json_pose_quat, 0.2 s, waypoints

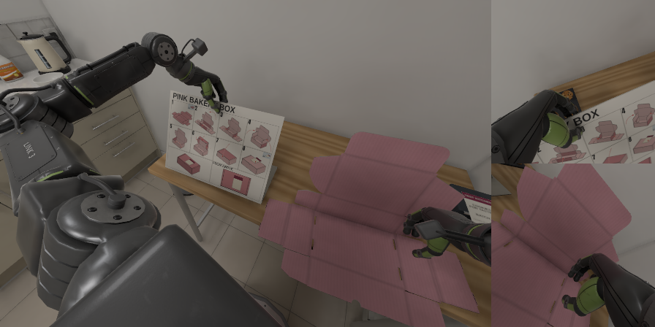R 444 -150 1000, -1 -8 -100, 94 33 -3, 35, tips 15 22 124, 23 72 125, 6 71 125, -10 41 66, -22 39 60. L 452 462 1111, 6 -37 -93, -97 -25 4, 16, tips 15 -30 124, 24 -62 125, 6 -61 125, -10 -40 65, -21 -39 60. Base. Head 39 47. Camera 83 52 1423, 53 43 -73, 63 -77 0
{"right": {"position": [0.444, -0.150, 1.000], "rotation": [0.021, 0.578, 0.815, -0.034], "gripper": 0.035, "thumb": [0.015, 0.022, 0.124], "index": [0.023, 0.072, 0.125], "middle": [0.006, 0.071, 0.125], "ring": [-0.010, 0.041, 0.066], "little": [-0.022, 0.039, 0.060]}, "left": {"position": [0.452, 0.462, 1.111], "rotation": [0.134, 0.779, -0.597, 0.138], "gripper": 0.016, "thumb": [0.015, -0.030, 0.124], "index": [0.024, -0.062, 0.125], "middle": [0.006, -0.061, 0.125], "ring": [-0.010, -0.040, 0.065], "little": [-0.021, -0.039, 0.060]}, "base": [0.000, 0.000, 0.000], "head": [0.685, 0.820]}

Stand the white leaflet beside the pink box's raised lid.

{"right": {"rotation": [0.021, 0.578, 0.815, -0.033], "gripper": 0.034, "thumb": [0.015, 0.022, 0.125], "index": [0.023, 0.072, 0.126], "little": [-0.021, 0.039, 0.060]}, "left": {"position": [0.453, 0.462, 1.110], "rotation": [0.135, 0.779, -0.597, 0.139], "gripper": 0.008, "thumb": [0.015, -0.034, 0.124], "index": [0.024, -0.057, 0.125], "middle": [0.006, -0.056, 0.125], "ring": [-0.010, -0.040, 0.066], "little": [-0.021, -0.039, 0.059]}}
